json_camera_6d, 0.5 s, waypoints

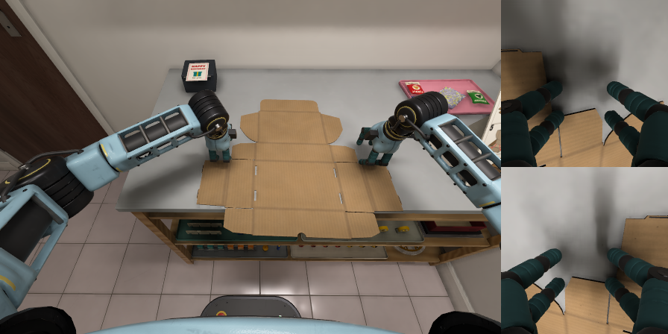R 355 -47 665, 1 31 95, -4 95 -31, 47, tips 19 -31 131, 19 32 131, -19 31 131, -19 -31 131. L -84 -61 673, 2 25 97, 3 -97 25, 46, tips 19 31 131, 19 -31 131, -19 -31 131, -19 31 131. Base. Head 1 55. Camera 1341, 0 -58 -82
{"right": {"position": [0.355, -0.047, 0.665], "rotation": [0.999, 0.034, -0.024, -0.040, 0.950, -0.309], "gripper": 0.047, "thumb": [0.019, -0.031, 0.131], "index": [0.019, 0.032, 0.131], "middle": [-0.019, 0.031, 0.131], "ring": [-0.019, -0.031, 0.131]}, "left": {"position": [-0.084, -0.061, 0.673], "rotation": [-0.999, -0.029, 0.024, 0.034, -0.969, 0.246], "gripper": 0.046, "thumb": [0.019, 0.031, 0.131], "index": [0.019, -0.031, 0.131], "middle": [-0.019, -0.031, 0.131], "ring": [-0.019, 0.031, 0.131]}, "base": [0.000, 0.000, 0.000], "head": [0.010, 0.954]}

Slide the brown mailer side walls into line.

{"right": {"position": [0.350, -0.026, 0.652], "rotation": [1.000, 0.012, -0.009, -0.015, 0.942, -0.336], "gripper": 0.048, "thumb": [0.019, -0.030, 0.131], "index": [0.019, 0.032, 0.131], "middle": [-0.019, 0.034, 0.132], "ring": [-0.019, -0.032, 0.132]}, "left": {"position": [-0.087, -0.029, 0.656], "rotation": [-1.000, -0.007, 0.009, 0.009, -0.938, 0.347], "gripper": 0.049, "thumb": [0.019, 0.030, 0.131], "index": [0.019, -0.033, 0.132], "middle": [-0.019, -0.034, 0.132], "ring": [-0.019, 0.032, 0.131]}, "base": [0.000, 0.000, 0.000], "head": [0.009, 0.954]}
